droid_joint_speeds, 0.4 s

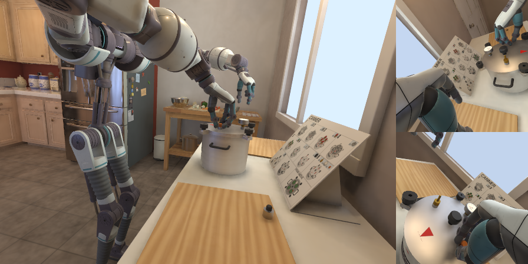R joints 103 54 -108 125 50 -55 62, 589 -116 1068, 2 -1 -100, 92 40 2, 4, tips 20 45 153, 33 66 153, 8 73 153. L joints 116 59 -114 100 108 -44 -18, 689 253 1150, -1 0 -100, -62 78 0, 37, tips 21 -19 154, 21 -97 155, 9 -55 93. Torso joints 562. Base. Camera 646 -895 1213, -18 96 -24, 98 20 8

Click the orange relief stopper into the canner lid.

[-0.01, 0.00, -0.01, 0.00, -0.02, 0.01, 0.01, 1.00, 0.003, 0.004, -0.001, 0.000, 0.000, 0.000, 0.000, 0.000, 0.000, 0.00, 0.00, 0.00, 0.00, 0.00, 0.00, 0.00, 0.69, 0.000, 0.000, 0.000, 0.000, 0.000, 0.000, 0.000, 0.000, 0.000, 0.000, 0.000, 0.000, 0.000]
